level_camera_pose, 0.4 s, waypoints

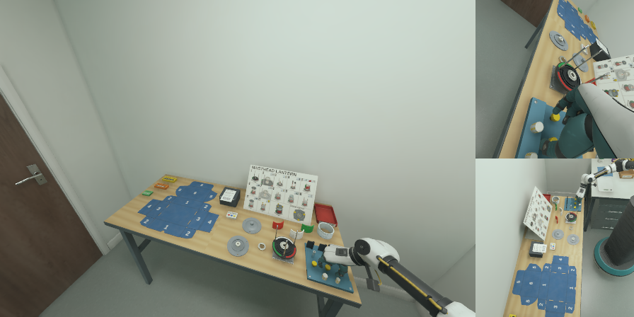R 376 709 376, 3 100 6, -85 0 53, 28, tips 15 17 125, 15 76 126, 6 44 74, -10 40 66, -21 39 59. Base. Head -12 27. Camera 1592, 0 45 89, 100 0 0
R594677344503600506415500553028t500500500i500500500m500500500r500500500l500500500 B500500500 E500500

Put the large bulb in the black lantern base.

R594678344504600506415500553028t500499500l500500499
